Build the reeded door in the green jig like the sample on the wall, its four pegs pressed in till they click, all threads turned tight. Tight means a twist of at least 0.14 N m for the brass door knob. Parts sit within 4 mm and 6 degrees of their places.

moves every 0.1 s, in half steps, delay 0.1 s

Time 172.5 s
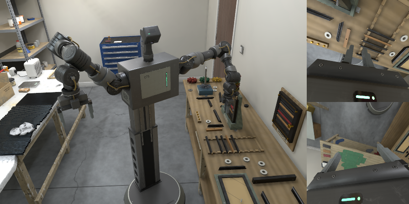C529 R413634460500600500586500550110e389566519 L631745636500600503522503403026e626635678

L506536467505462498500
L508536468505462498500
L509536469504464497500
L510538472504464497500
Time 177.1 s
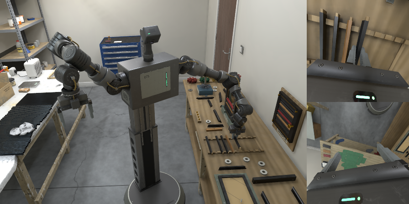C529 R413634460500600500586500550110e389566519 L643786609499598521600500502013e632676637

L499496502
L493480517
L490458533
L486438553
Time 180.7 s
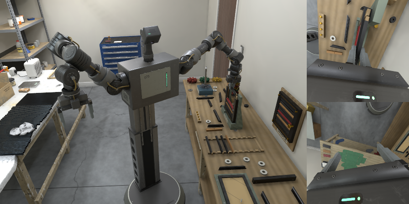C529 R413634460500600500586500550110e389566519 L656725698500599516600500502013e610616694

L501516498
L499514502
L500512504
L500514504
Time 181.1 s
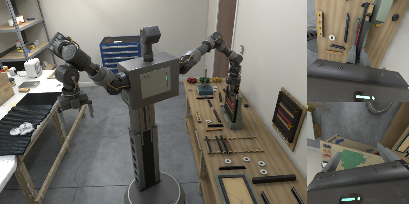C529 R413634460500600500586500550110e389566519 L656729698500599515600500502013e611618694

L499518502
L499526497507500499500
L499536497512500499500
L501560498509500500500
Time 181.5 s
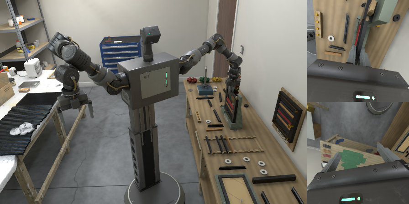C529 R413634461500600500586500550110e389566519 L655734698500598518600500502013e614621691

L501580498
L501574498
L500556500
L499538502
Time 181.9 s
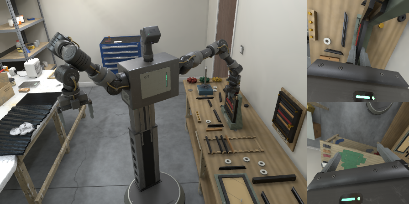C529 R413634460500600500586500550110e389566519 L656750698499598521600500502013e621631686

L497524501
L498510499
hold
hold
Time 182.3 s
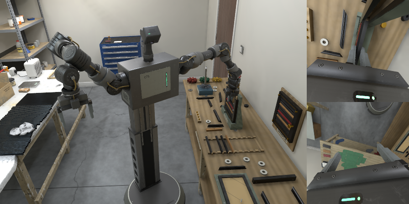C529 R412634460500600500586500550110e389566519 L655754698500598521600500502013e622633684

hold
L500502500500500500513
hold
hold
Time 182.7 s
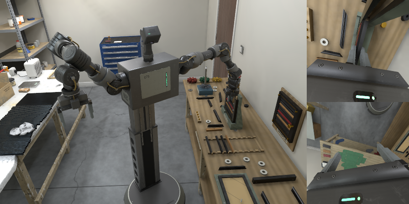C529 R413634460500600500586500550110e389566519 L655754698500598521600500502018e622633684

hold
hold
hold
L500486500
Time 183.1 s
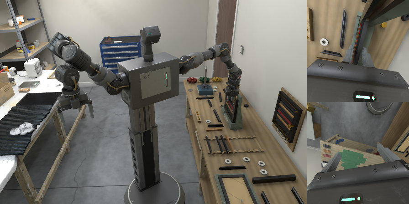C529 R413634460500600500586500550110e389566519 L655754698500598521600500502026e622633684

L500464500
L496448495499506502500
L486446488498516504500
L477452479498524504500e469464529
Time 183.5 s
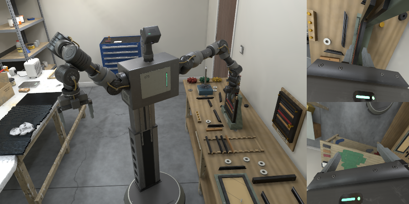C529 R413634460500600500586500550110e389566519 L655746697500598520600501498026e619629687

L470462471497530505500e471468525
L468468465495536506500e478468516
L469472464494536508500
L468474461494536508500
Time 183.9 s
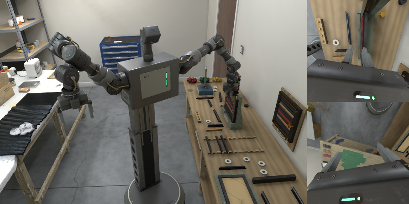C529 R413634460500600500586500550110e389566519 L647737689500599517596505471026e613619692

L469478457495536506500
L469480455495536504500
L472484454495536504500
L473488452495536506500
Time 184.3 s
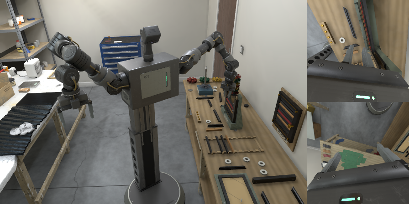C529 R413634460500600500586500550110e389566519 L641733679501599513584507445026e610615693

L474490450495538506500
L475494449495538504500
L476496447494536503500
L479500446494536503500
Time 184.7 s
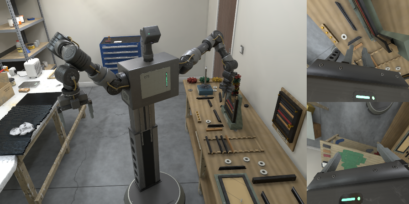C529 R413634460500600500586500550110e389566519 L636731670501599510567507426026e611614692

L479502446495536504500
L480504447496536503500e513518493
L480508447495536502500
L484510444495538502500
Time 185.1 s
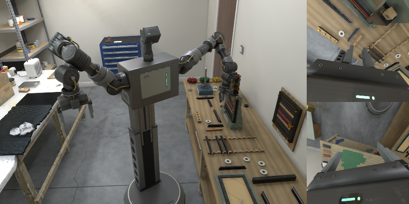C529 R413634460500600500586500550110e389566519 L631732656501600506541505409026e614617690

L485512447495538502500
L485516447495536502500
L485518447495536502500
L488518446496536500500
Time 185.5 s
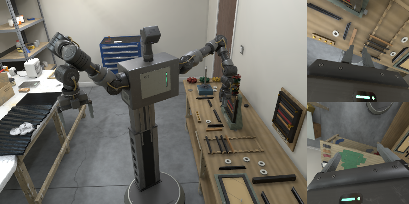C529 R413634460500600500586500550110e389566519 L627735644500600502513502401026e619623686

L489520447496536500500
L488524449496538500500
L490526450494538499500
L490526450494536499500
